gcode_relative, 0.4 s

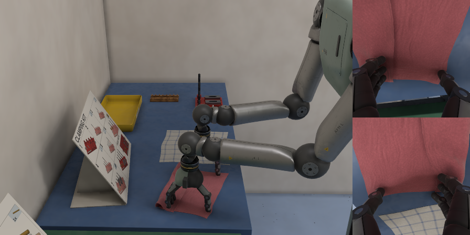R 515 -125 856, 2 0 -100, 97 -23 2, 114, tips 0 -67 143, 23 62 145, 0 65 146, -23 52 147. L 555 89 856, 2 0 -100, -97 26 -2, 110, tips 0 67 143, 23 -61 146, 0 -61 146, -23 -63 146. Base. Camera 518 1167 1699, 6 -90 -43, -100 -6 -2

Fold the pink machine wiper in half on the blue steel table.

T1 G91 G1 X-0.4 Y0.4 Z-0.9 A0.0 B0.0 C0.0 S101.8
T1 M100 (thumb) 0.0 13.2 3.0
T1 M100 (index) 0.0 -5.8 1.2
T1 M100 (middle) 0.0 -7.5 1.0
T1 M100 (ring) 0.0 4.2 -0.3
T2 G91 G1 X-2.8 Y0.6 Z-0.9 A0.1 B0.1 C0.5 S75.4
T2 M100 (thumb) 0.0 -30.0 2.8
T2 M100 (index) 0.0 12.0 2.5
T2 M100 (middle) 0.0 8.6 2.0
T2 M100 (ring) 0.0 12.1 2.3
